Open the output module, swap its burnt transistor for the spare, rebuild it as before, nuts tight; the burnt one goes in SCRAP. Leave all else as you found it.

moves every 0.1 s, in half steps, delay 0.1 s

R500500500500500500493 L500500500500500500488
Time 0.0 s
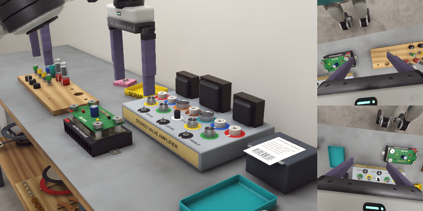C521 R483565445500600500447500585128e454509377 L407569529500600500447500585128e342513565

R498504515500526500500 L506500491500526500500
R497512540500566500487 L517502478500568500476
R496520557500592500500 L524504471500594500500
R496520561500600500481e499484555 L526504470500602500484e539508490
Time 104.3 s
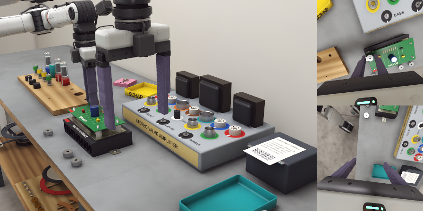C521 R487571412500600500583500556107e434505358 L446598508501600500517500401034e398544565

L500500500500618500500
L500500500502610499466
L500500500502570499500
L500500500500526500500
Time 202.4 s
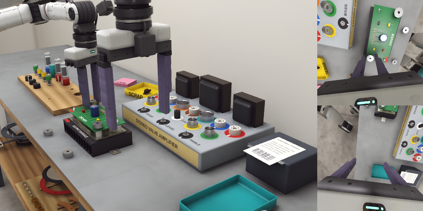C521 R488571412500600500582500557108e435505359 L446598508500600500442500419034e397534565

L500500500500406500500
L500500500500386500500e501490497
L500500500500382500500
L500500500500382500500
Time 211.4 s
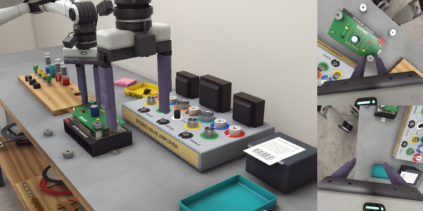C521 R488571412500600500582500557108e435505359 L446598508500600500400500499034e396524563

L500500500500430500500
hold
hold
hold
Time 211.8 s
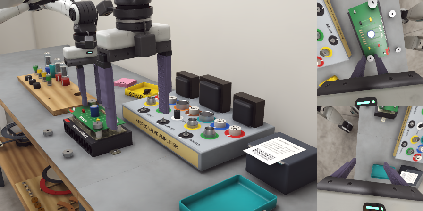C521 R488571412500600500582500557108e435505359 L446598508500600500409500458024e396522563

hold
hold
hold
L500500500500548500500
L500500500500598500500
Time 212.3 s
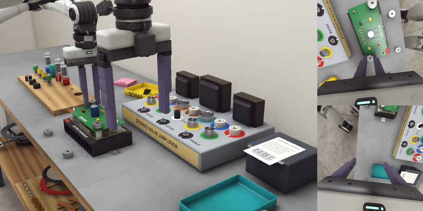C521 R488571412500600500582500557108e435505359 L446598508500600500404500471023e396523563

L500500500500616500500e499506503
L500500500500618500500
L501500502500620500500
L501500502500620500500
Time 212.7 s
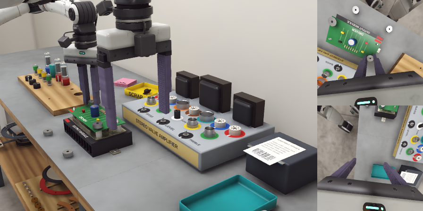C521 R488571412500600500582500557108e435505359 L446598508500600500417500556023e396525564

L503500501500618500500e501506502
L503500501500618500500
L502500499500618500500
L502500499500618500500e499506503
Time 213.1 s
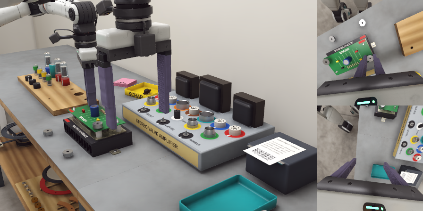C521 R488571412500600500582500557108e435505359 L446598508500600500491500600023e396528564

L502500499500618500500
L502500499500618500500
L502500499500618500500e499508503
L502500499500620500500
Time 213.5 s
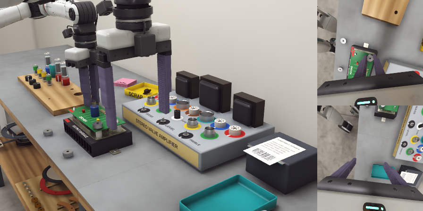C521 R488571412500600500582500557108e435505359 L446598508500600500572500570023e397529564

L502500499500620500500e499506503
L502500499500618500500
L501500497498618501500
L501500497498618501500e500502500
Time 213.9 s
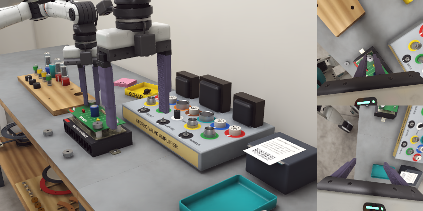C521 R488571412500600500582500557108e435505359 L446598508500600501599500487023e397531564

L501500497498618501500
L501500497498620501500
L501500497498620501500
L499500498500618500500e500502500
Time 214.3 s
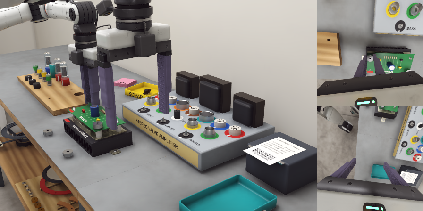C521 R488571412500600500582500557108e435505359 L446598508500600500552500415023e397533564

L499500498500618500500
L499500498498620501500
L499500498498620501500e499508503
L500500500500610500511
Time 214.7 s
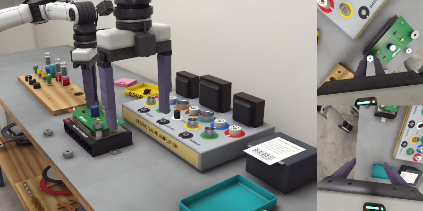C521 R488571412500600500582500557108e435505359 L446599508500600500467500406023e397534565

L500500500500570500500
hold
hold
L500500500500492500500
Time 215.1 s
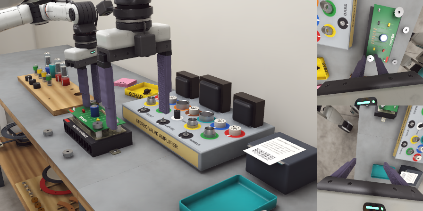C521 R488571412500600500582500557108e435505359 L446598508500600500439500420034e397534565

L500500500500450500500
L500500500500406500500e497492502
L500500500500386500500
L499500498500382500500
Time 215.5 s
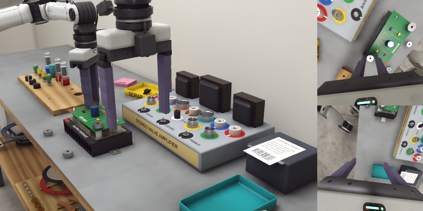C521 R488571412500600500582500557108e435505359 L446598508500600500493500400034e397533565

L500500500500380500500e499488498
L500500500500380500500
L500500500500382500500
L500500500500382500500
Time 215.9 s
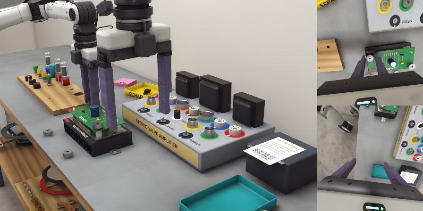C521 R488571412500600500582500557108e435505359 L446599508500600500574500432034e397532564

L500500500500380500500e499488498
L500500500500380500500
L500500500500382500500
L500500500500382500500
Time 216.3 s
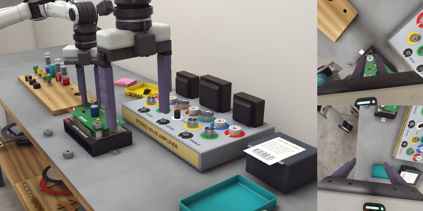C521 R488571412500600500582500557108e435505359 L446599508500600500596500526034e397531564

L500500500500382500500e499490498
L500500500500390500466
L500500500500430500500
hold
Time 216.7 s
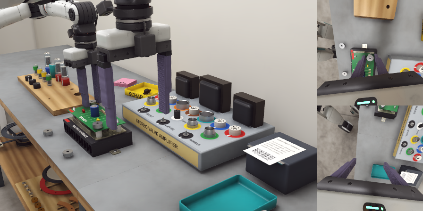C521 R488571412500600500582500557108e435505359 L446599508500600500562500578034e396529564

hold
L500500500500500500500
hold
L500500500500508500500
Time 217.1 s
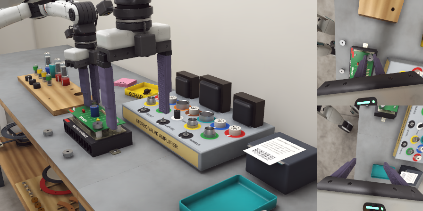C521 R488571412500600500582500557108e435505359 L446599508500600500561500579023e396529564

L500500500500550500500
L500500500500594500500e500500500
L500500500500616500500
L500500500500620500500
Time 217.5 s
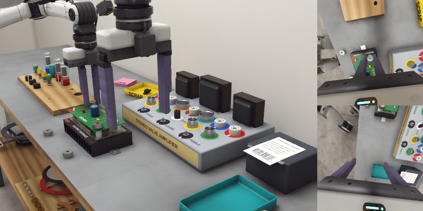C521 R488571412500600500582500557108e435505359 L446599508500600500595500532023e396530564

L500500500500620500500
L500500500500620500500e502504499
L500500500500620500500
L500500500500622500500
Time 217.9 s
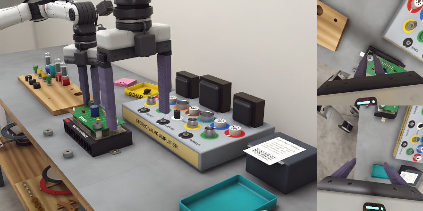C521 R488571412500600500582500557108e435506359 L446599508500600500585500447023e397532565

L500500500500622500500e503504498
L502500499500622500500
L502500499500622500500
L502500499500622500500e502502499
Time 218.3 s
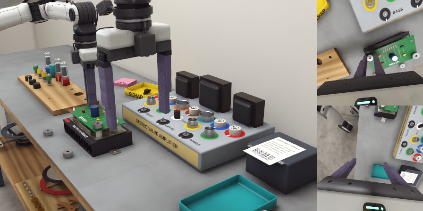C521 R488571412500600500582500557108e435505359 L446599508500600500512500401023e397533565

L502500499499622498500
L502500499499616498511
L502500499500574500500
L502500499500530500500
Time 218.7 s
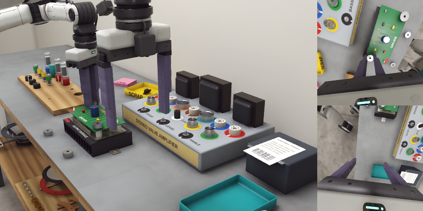C521 R488571412500600500582500557108e435506359 L446599508500600500442500418025e397534565

hold
hold
hold
hold
L499470494500458500500
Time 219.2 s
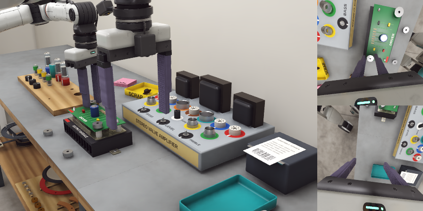C521 R488571412500600500582500557108e435506359 L446599508500600500439500421034e397535565

L497444483500416500500e507464489
L490454454500402500500e519462478
L484480422500400500500e537472465
L481496406500400500500e549476450
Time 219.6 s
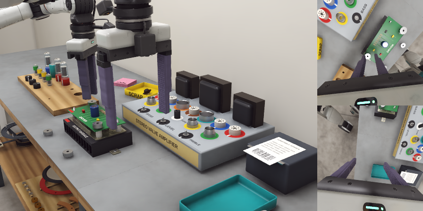C521 R488571412500600500582500557108e435505359 L445590501500600500493500400034e402528560

L479498400500402500500e550476445
L478500398498402501500e547472440
L479500400498402501500e546472434
L480504404500400500500e542472428
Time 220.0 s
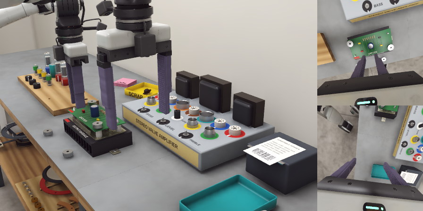C521 R488571412500600500582500557108e435505359 L440590479500600500562500422034e412522546

L481512410500400500500e536476430
L486534436498398501500e526490448
L493556462497398499500e518502468
L498574485497400499500e514516484
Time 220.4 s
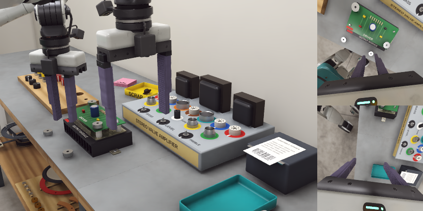C521 R488571412500600500582500557108e435505359 L436595462500600501599500486034e419519534

L500578496498408501500e512522490
L500550500500442500500e507516496
hold
hold
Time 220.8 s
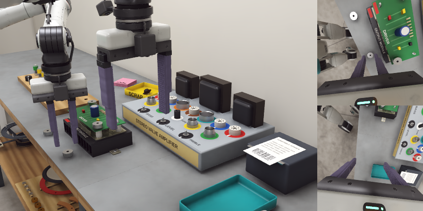C521 R488571412500600500582500557108e435506359 L436608461500600500592500538034e421522532

hold
hold
L500500500
L500508500
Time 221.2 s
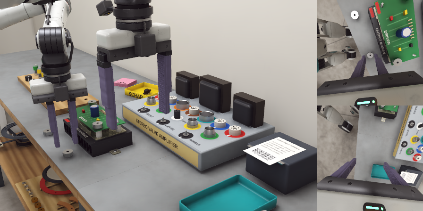C521 R488571412500600500582500557108e435506359 L436608461500600500592500538034e420522532

L501520502
L501526502
L500524500
L500520500
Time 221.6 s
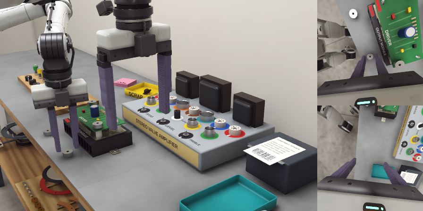C521 R488571412500600500582500557108e435506359 L436613461500600500592500538034e421525532

L500518500
L500514500
L498508501
L500502500
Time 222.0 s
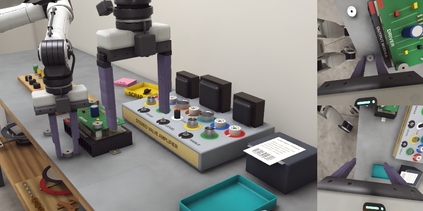C521 R488571412500600500582500557108e435506359 L436616461500600500592500538034e422526532

L500500500
L500500500500500500466
hold
hold
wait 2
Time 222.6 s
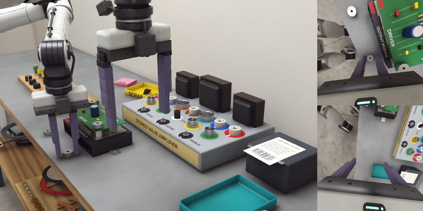C521 R488571412500600500582500557108e435506359 L436616461500600500592500538024e422526532

hold
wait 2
L500472500500474500500
L500444500500446500500e487460506
L500428500500422500500e483448503
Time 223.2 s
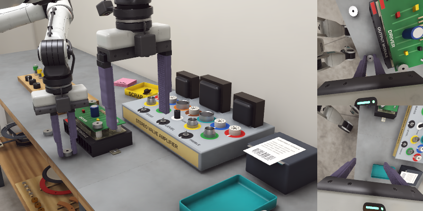C521 R488571412500600500582500557108e435505359 L436610462500600500583500556024e420522532

L500422500498404501500e479446501
L507426503498394501500e478448502
L516436507501392502500e480454498
L533456515501394502500e483466496
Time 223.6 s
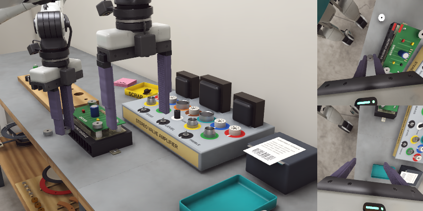C521 R488571412500600500582500557108e435505359 L437596462500600499531501595024e416511533

L549476521501394502500e489478497
L562490527500394500500e493486497
L570498529500394500500e499490494
L573500530500394500500e503494489
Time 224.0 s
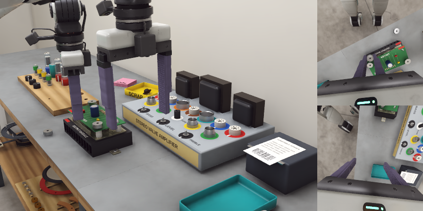C521 R488571412500600500582500557108e435505359 L449591467499600500453500588024e415508532

L571500531502394499500e505496485
L570502529501394497500e505498482
L565504528501394497500e506498480
L545512519500394500500e506496480
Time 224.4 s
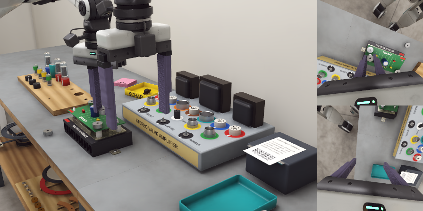C521 R488571412500600500582500557108e435506359 L464591473499600500404500527024e416507528

L522522509500402500500e504494483
L507516503502440499500
L500506500501478497500
L500500500
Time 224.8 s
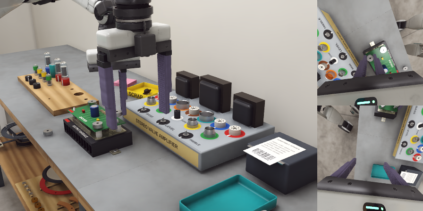C521 R488571412500600500582500557108e435505359 L469594475500600500404500471024e416506525

hold
L500500500
L499506498
L499512498501500502500
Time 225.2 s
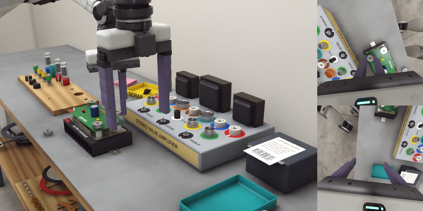C521 R488571412500600500582500557108e435505359 L469594475500600500405500470024e416506525

L499516498
L500516500
L500510500
hold
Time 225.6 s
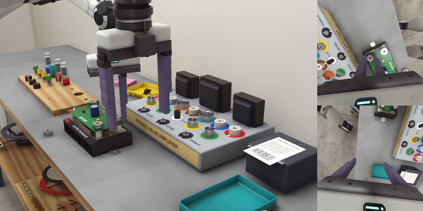C521 R488571412500600500582500557108e435505359 L469597475500600500405500470024e417508525

hold
L500502500498548501500
L500502500498596501500e506520513
L500502500500614500500
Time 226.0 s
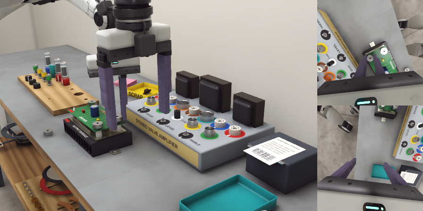C521 R488571412500600500582500557108e435505359 L469597475499600500400499494024e418510526

L501502502500614500500
L501502502500614500500e506522513
L503502501499614498500
L503502501500614500500e504520510
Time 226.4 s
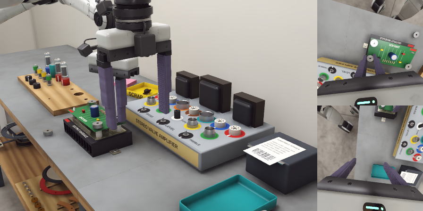C521 R488571412500600500582500557108e435505359 L468598475499600500430500572023e419515529

L503502501498614501500
L502502499497616499500e504518510
L502502499499616498500
L502502499499614498500
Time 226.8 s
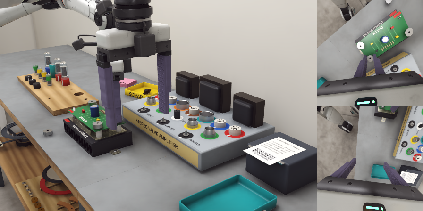C521 R488571412500600500582500557108e435505359 L468598475499600500509500600023e420519531

L502502499497614499500e505518504
L503502498497614499500
L503502498497614499500
L502502499497614499500e503514505
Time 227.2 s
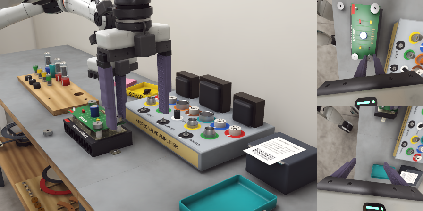C521 R488571412500600500582500557108e435505359 L468598475499600501581500558023e421523532

L501502497497616499500
L501502497497616499500
L501502497498614501500e501510502
L501502497498614501500
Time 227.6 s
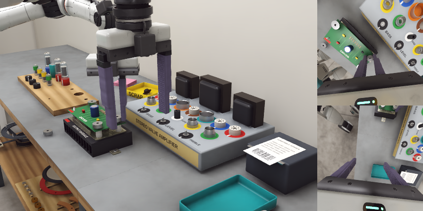C521 R488571412500600500582500557108e435505359 L469598475500600500594500466023e421525533

L501502497498614501500
L501502497498614501500e500514504
L499502498498616501500
L499502498498616501500e501510502
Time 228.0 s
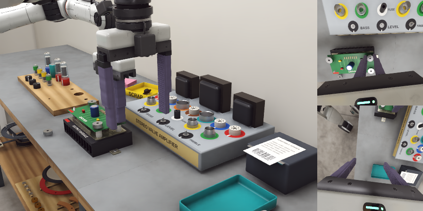C521 R488571412500600500582500557108e435505359 L469598475500600500545500411023e422528533

L499502498498614501500
L499502498498614501500
L499502498498608501511e501508502
L500502500498568501500
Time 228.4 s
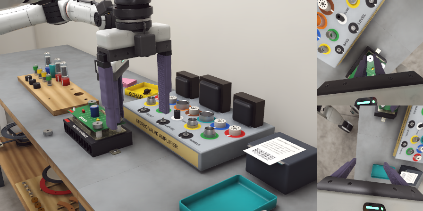C521 R488571412500600500582500557108e435505359 L469598475500600500462500408023e422530533

hold
L500502500
L500500500500500500500
hold
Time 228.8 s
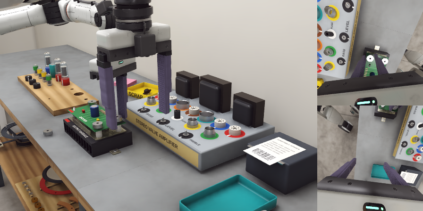C521 R488571412500600500582500557108e435505359 L469598475499600500444499417034e422531534

L500500500500492500500
L500500500500450500500
L500500500500406500500e499490498
L500500500500386500500
